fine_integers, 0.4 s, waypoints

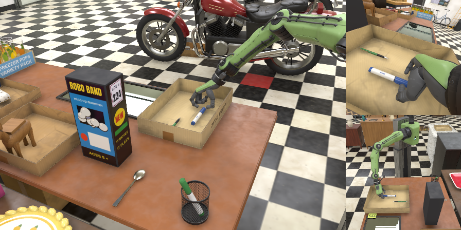R 303 -662 23, 18 32 -93, 71 -69 -10, 21, tips 17 22 106, 17 72 108, 7 43 74, -10 41 66. Camera 790 409 737, -26 -80 -54, -95 32 -2
30253,-66198,2264,-26584,-10915,-4349,2053,1703,2198,10641,1708,7175,10777,660,4326,7405,-1015,4054,6564

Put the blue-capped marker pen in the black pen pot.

30248,-66174,429,-27807,-10767,-4339,2021,1704,2179,10640,1710,7179,10773,661,4327,7416,-1014,4053,6573
